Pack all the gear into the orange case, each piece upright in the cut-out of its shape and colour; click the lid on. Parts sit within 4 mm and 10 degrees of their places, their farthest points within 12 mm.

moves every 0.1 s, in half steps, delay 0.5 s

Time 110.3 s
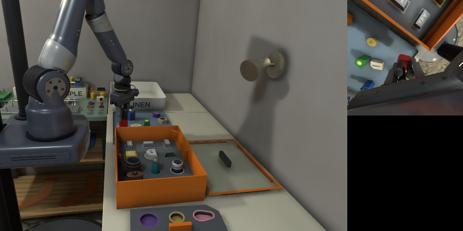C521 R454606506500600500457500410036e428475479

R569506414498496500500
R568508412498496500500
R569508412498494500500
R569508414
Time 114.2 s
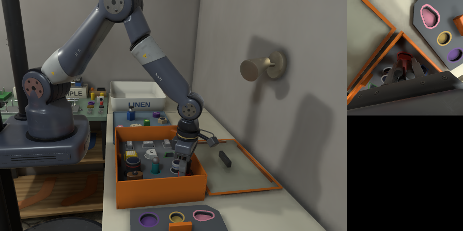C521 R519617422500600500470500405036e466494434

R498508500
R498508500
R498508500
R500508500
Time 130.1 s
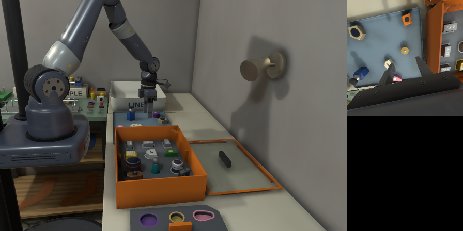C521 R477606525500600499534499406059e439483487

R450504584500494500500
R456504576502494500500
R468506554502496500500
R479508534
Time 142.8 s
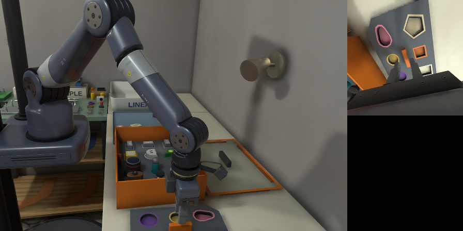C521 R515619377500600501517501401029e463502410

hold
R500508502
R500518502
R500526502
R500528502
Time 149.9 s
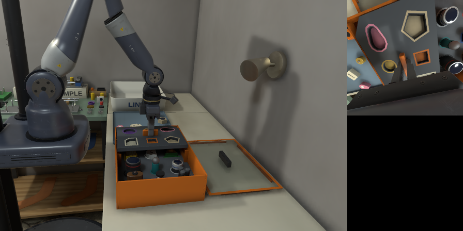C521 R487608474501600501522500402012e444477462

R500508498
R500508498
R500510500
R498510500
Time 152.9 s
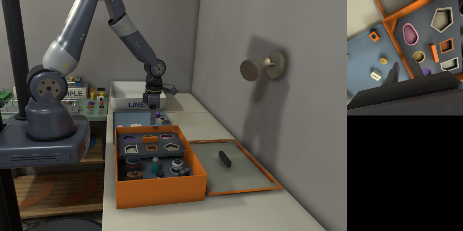C521 R486604500500600500508500400039e442478472

R498522605502516499500
R498522607502518499500
R497520604502516500500
R497522609502516500500
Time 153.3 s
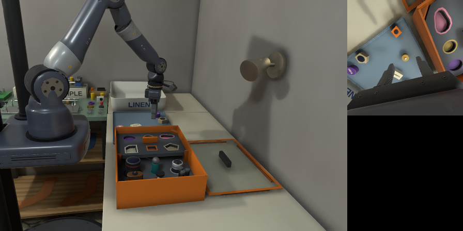C521 R486607524500600500495500400061e444484485

R498522607500516498500
R497520604500516498500
R497520602502516500500
R497522594502516500500
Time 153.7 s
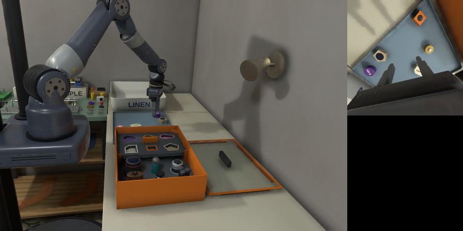C521 R486612548500600500482500402061e446494499

R498522574502512499500
R498524547502508499500
R499520522
R500512508
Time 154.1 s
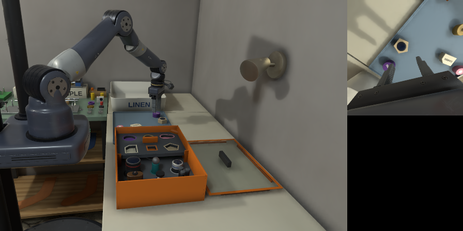C521 R486616572500600499470499405061e446509513

R500506502
hold
hold
hold
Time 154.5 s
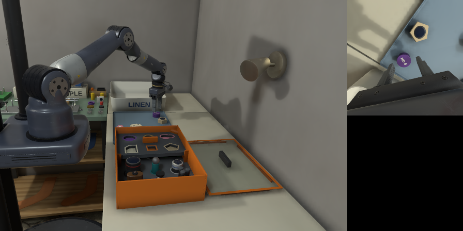C521 R486622586500600500463500407061e447523522

hold
R499508498
R499518498
R499522498
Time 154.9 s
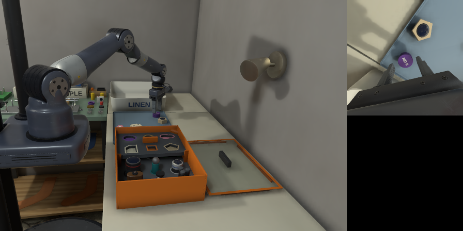C521 R486623587500600500463500407061e447526523

R499518498
R499508498
R499502498
hold
R499498498500500500471
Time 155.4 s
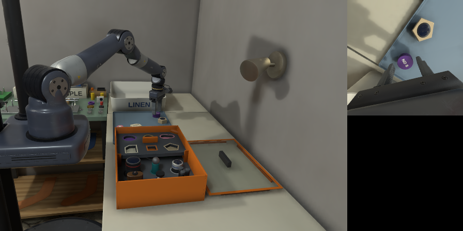C521 R485626587500600500463500407061e447527523

hold
hold
hold
hold
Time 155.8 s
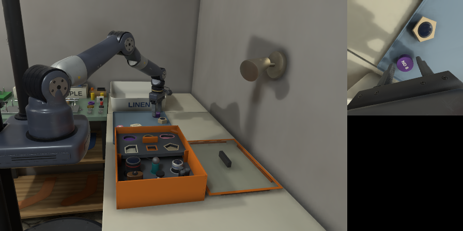C521 R485628587500600500463500407061e447528523

hold
R500490498
R499474498
R498458485
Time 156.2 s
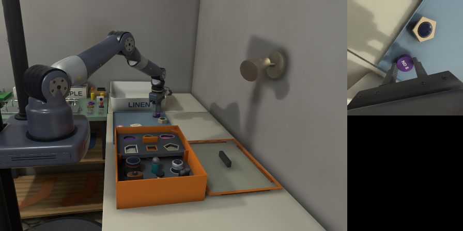C521 R485628587500600500463500407043e447528523

R492452465
R489456437
R485464414
R480470398
R479472394
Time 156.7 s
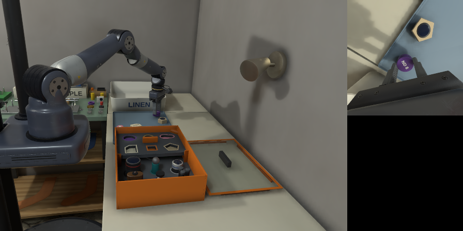C521 R485625586500600500463500407042e447527523

R479474394
R482474392
R481474394
R481472396
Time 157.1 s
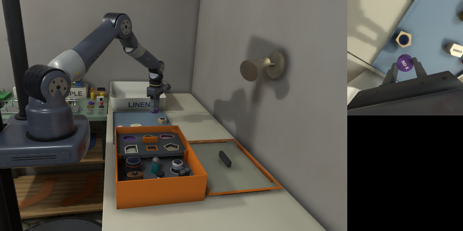C521 R483617572500600501463501407042e445511516

R481472396
R481474396
R481474394
R481474394
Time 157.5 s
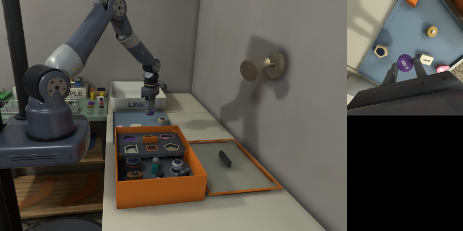C521 R478612549500600501463501407042e442495503

R481476396
R481478396
R481482394
R483492395
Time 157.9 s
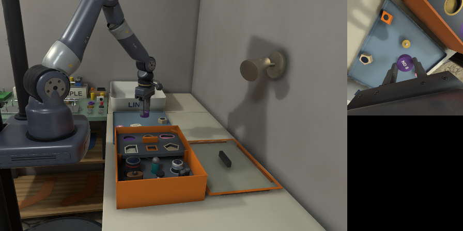C521 R474606526500600501463501407042e438483489

R483508403
R484528416
R490538442
R496534468
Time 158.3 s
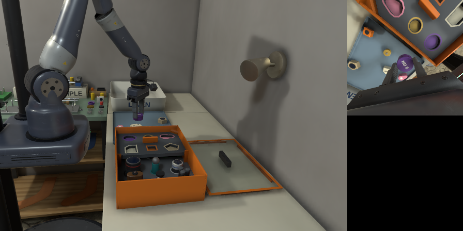C521 R469601503500600501463501407042e432475474

R498526485
R498516493
R499508498
hold
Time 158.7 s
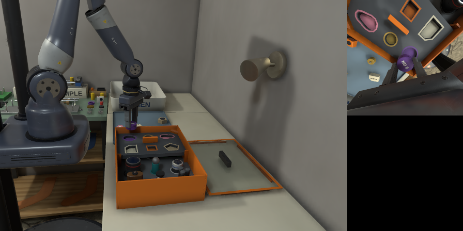C521 R465605484500600500463501407042e430472465

hold
hold
R500502498
R498504500
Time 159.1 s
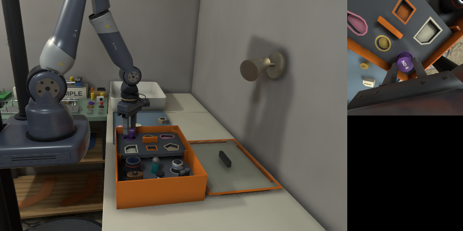C521 R465610481500600500463500407042e435474466

R498506500
R498508500
R500510498
R500508498
R500508500
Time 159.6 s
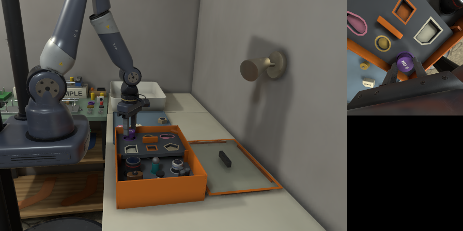C521 R465611481501600500463500407042e436474467

R498508500
R498508500
R500508498
R500508498
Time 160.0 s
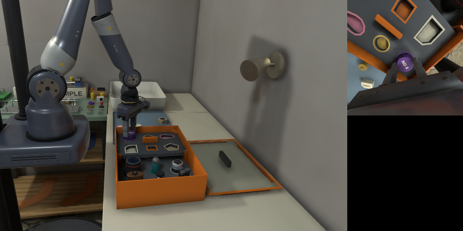C521 R465613481500600500463500407042e438475468

R500506500
R498502500
hold
hold
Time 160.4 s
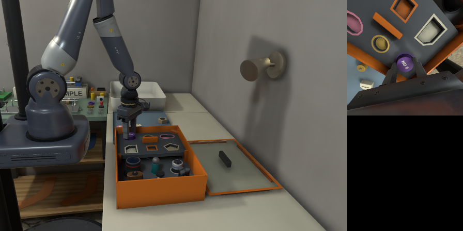C521 R465615481500600500463500407042e440476469

hold
R500500498500500500512
hold
hold
hold
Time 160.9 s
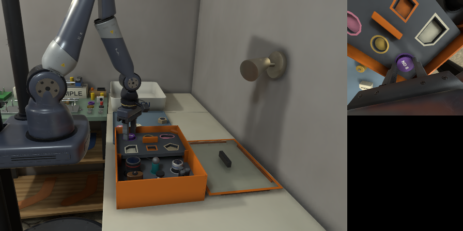C521 R465616481501600500463500407042e441477469

R498492500
R498478500
R497464505
R494456517
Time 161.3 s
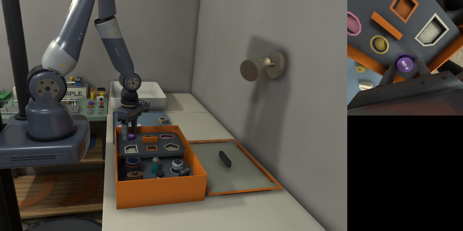C521 R465616481500600500463500407054e442477469

R484462537500498500513
R472478561
R464494578500498500500
R459500589500496500500
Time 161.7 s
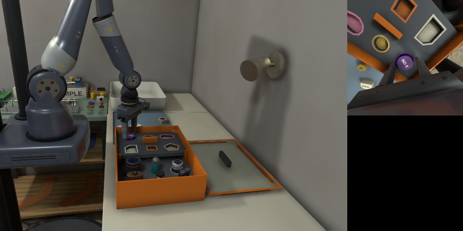C521 R465613481501600500463500407054e439476468

R461512589
R462528585501496502500
R463540583
R463546581502496500500
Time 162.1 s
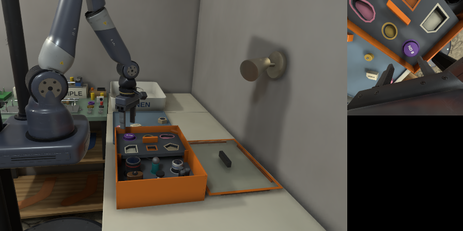C521 R461606492501600500463500407067e430472469

R465548576
R470544563502498500500
R478538548
R486528530
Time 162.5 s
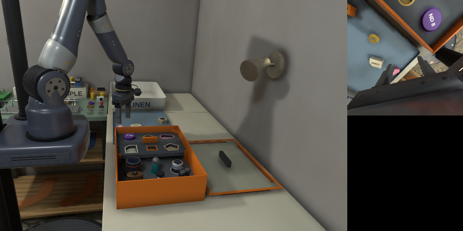C521 R452610511500600499466499406067e428476480

R492518515
R496510507
R499506504500498500500
hold
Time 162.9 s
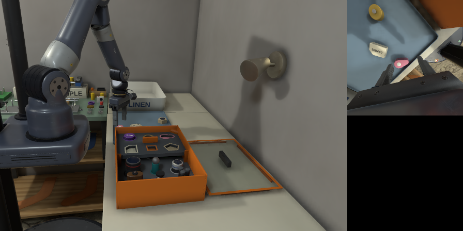C521 R445620527500600500468500405067e429484496

hold
hold
R500510500
R500520500502498500500
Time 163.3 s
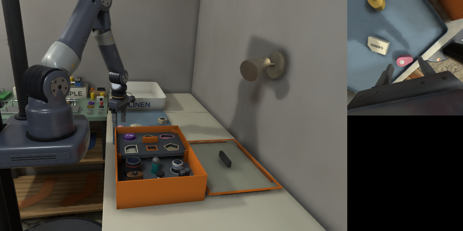C521 R444624531500600500468500405067e429487502

R498522500
R499516498500498500500
R500510498
hold
hold
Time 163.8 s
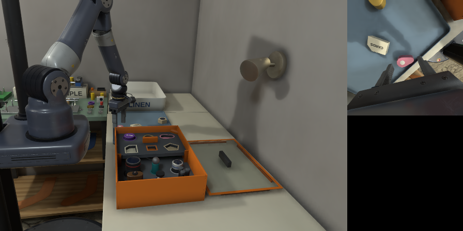C521 R444626531500600500469500405067e430488503

R498498500500500500471
hold
hold
hold
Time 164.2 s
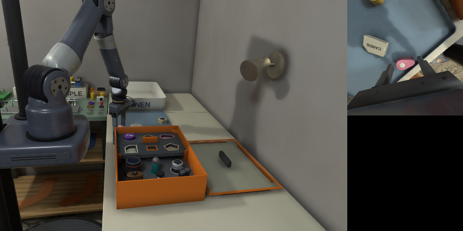C521 R444629531500600500470500404067e431491506

hold
hold
R500496498
R500482498
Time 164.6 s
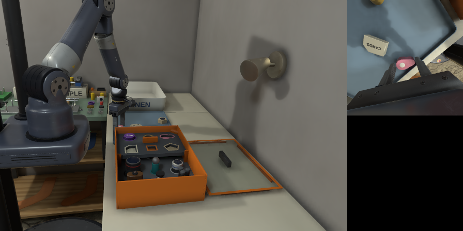C521 R444629531500600500470500404051e431491506

R503466497500498500500
R511452490500490500500
R522444485500480500500
R530454479500470500500
R533468475500464500500
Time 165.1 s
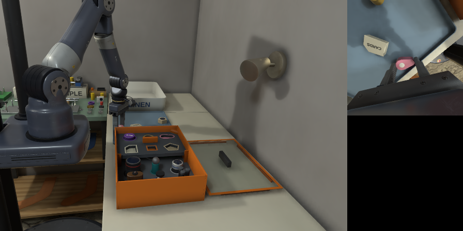C521 R444628531500600500470500404050e431491506

R537476474500464500500
R538478472500464500500
R535480474500464500500
R535480474500462500500
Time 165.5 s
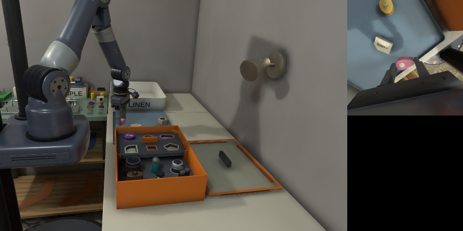C521 R447618529500600500481500402050e429485498

R537478474500462500500
R537478474500464500500
R537478474500462500500
R537478474500462500500
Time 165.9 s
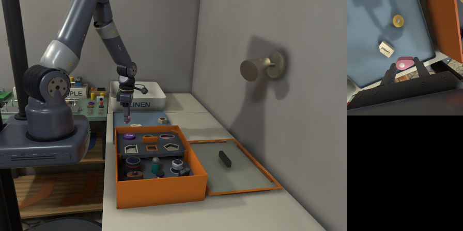C521 R455613524500600500508500400050e431481491

R536480472500462500500
R535480474500464500500
R535478474500464500500
R537478474500462500500
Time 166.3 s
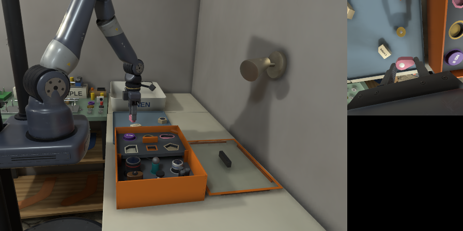C521 R463608518500600500536500407050e433479485

R537480474500464500500
R537482474500462498500
R535486474500464498500
R535488474500464500500
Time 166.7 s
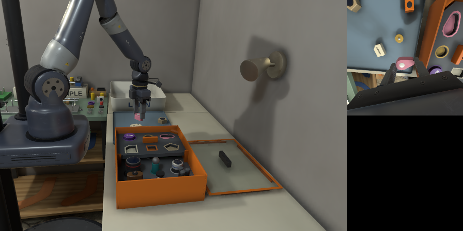C521 R471604512499600500561501421050e435477480

R535492474500464500500
R537496474500462500500
R537498474500462500500
R535500474498464500500
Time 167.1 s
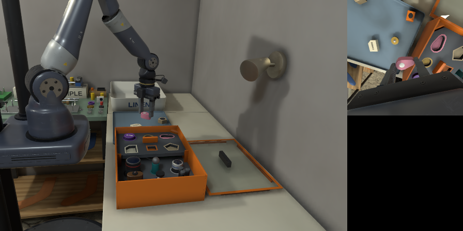C521 R479600507500600500581500441050e436476475

R535500476500464500500
R535502476500464500500
R535508474500462498500
R533516473500462500500
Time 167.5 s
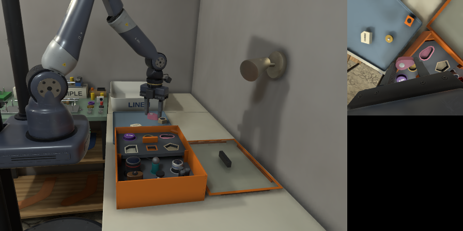C521 R487599501499600500594501466050e439477472

R535526476500466500500
R533536477500468500500
R521538483500478498500
R509532490500488498500
